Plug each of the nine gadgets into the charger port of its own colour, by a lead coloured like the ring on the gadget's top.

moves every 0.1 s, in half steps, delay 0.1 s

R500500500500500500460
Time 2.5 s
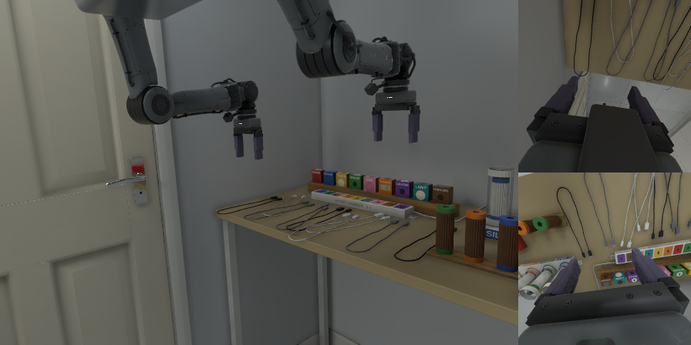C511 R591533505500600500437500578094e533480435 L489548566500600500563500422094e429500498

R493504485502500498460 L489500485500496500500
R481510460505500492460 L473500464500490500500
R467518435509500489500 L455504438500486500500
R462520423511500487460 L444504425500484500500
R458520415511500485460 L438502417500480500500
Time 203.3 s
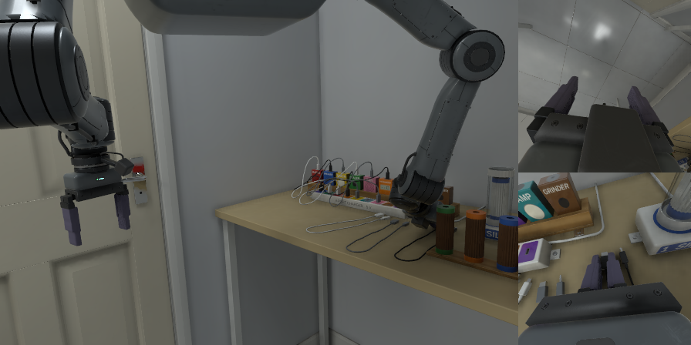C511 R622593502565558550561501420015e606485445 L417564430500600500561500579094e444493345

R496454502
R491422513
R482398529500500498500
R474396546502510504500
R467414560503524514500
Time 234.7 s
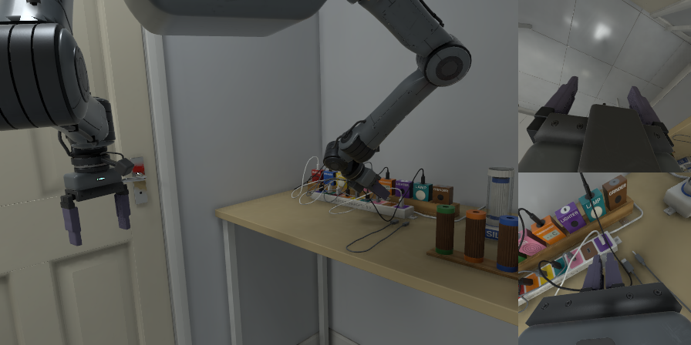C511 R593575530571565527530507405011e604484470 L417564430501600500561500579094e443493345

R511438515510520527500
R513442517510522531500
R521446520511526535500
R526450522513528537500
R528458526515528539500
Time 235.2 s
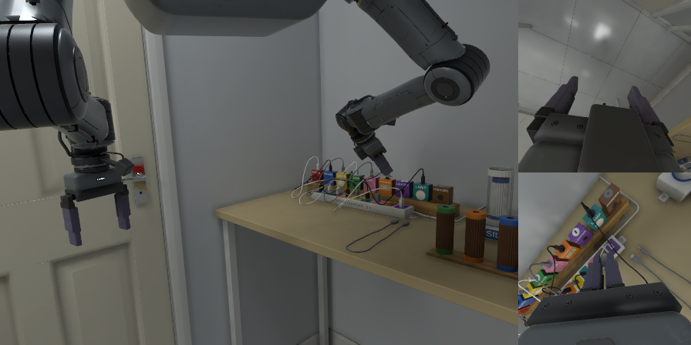C511 R597558535553582520504521402011e598494442 L417564430501600500561500579094e443493345

R528468526515528539500
R530476530515528543500
R532484533515530545500
R531494535514530549500
R533500537514528549500
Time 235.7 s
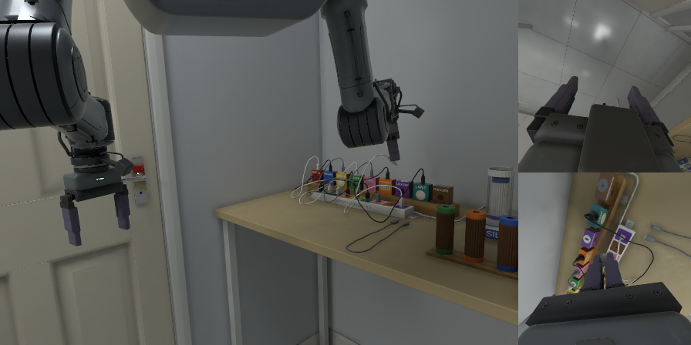C511 R605551543521595523468529410011e554516449 L417564430500600500561500579094e443493345

R529506536514528549500
R529510536514528549500
R529516534514528551500
R528522530514528551500
R526534524512526549500
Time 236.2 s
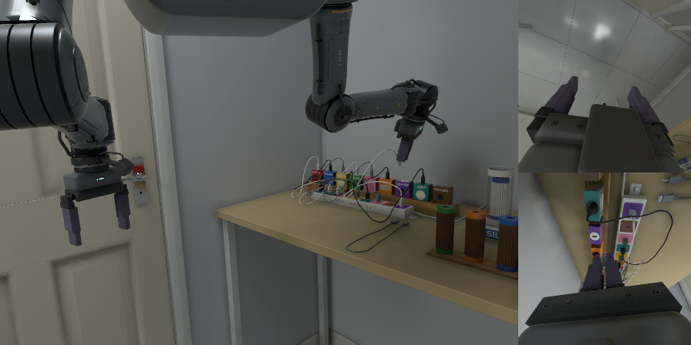C511 R613554552482592535434516426011e543508485 L417564430500600500561500579094e443493345

R527546520511524545500
R523548514506516531500
R520544506
R510530499500502502500
hold
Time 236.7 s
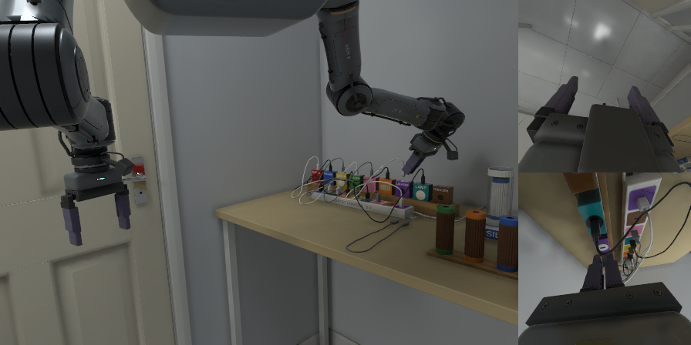C511 R619566556463581545422499437011e558499498 L417564430501600500561500579094e444493345

hold
hold
hold
R502504500500498498500
R502508500
R502510500
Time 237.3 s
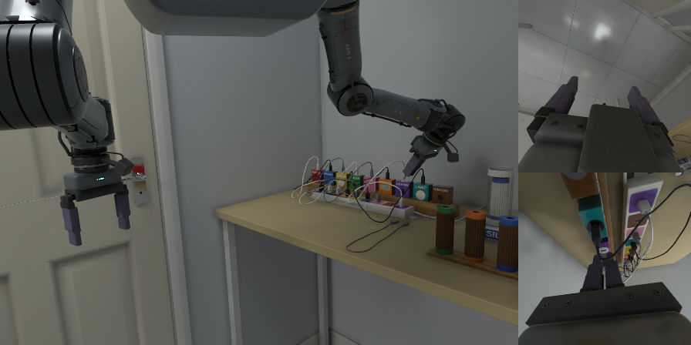C511 R619567556463582545422500437011e559499497 L417564430500600500561500579094e443493345

R500510500
R498508500
R496510500498500500500
R494514498
R490518495
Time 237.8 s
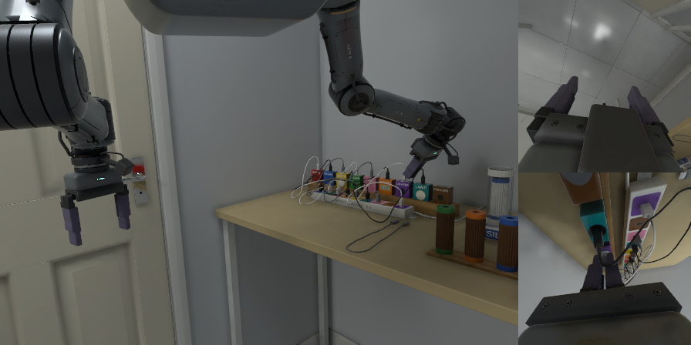C511 R620569556464582545422500437011e559499497 L417564430501600500561500579094e443493345

R488520495496500500500
R488520495
R488522495
R486526495
hold
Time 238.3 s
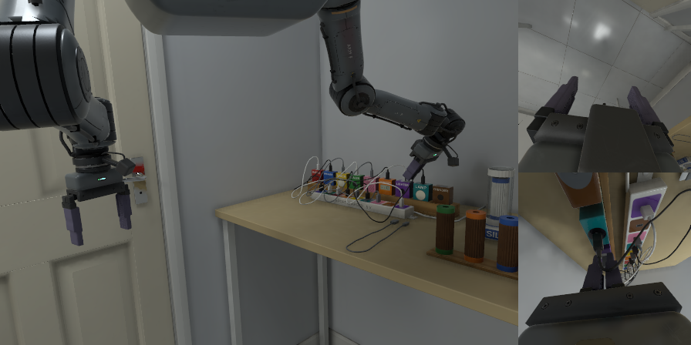C511 R620570556464582545422500437011e559499497 L417564430501600500561500579094e443493345

R486524495
R492514497496500500500
R496506500498500500500
R498502500
hold
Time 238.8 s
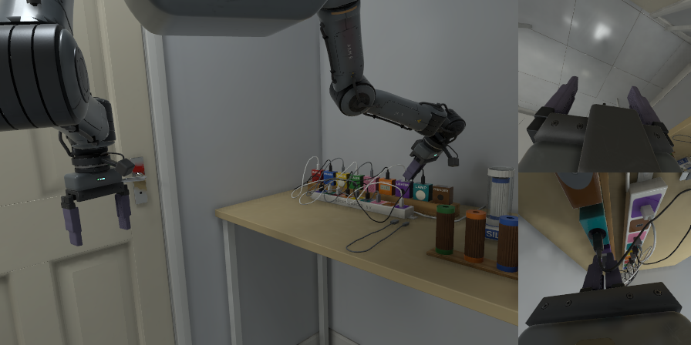C511 R620570556463581545422500437011e560499497 L417564430501600500561500579094e443493345

hold
hold
R498502500500500500516
hold
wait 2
R500502500
